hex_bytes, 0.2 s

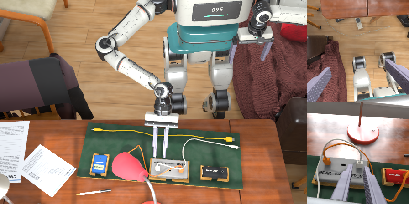R 20 1261 609, -6 71 -70, -99 3 11, 26. L 395 1127 992, 0 100 0, -100 0 -9, 128. Base. Camera 2113, 0 83 56, 100 0 0

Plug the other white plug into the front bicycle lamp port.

7D87286F280D6F99A7D28800800800800800800000800800800
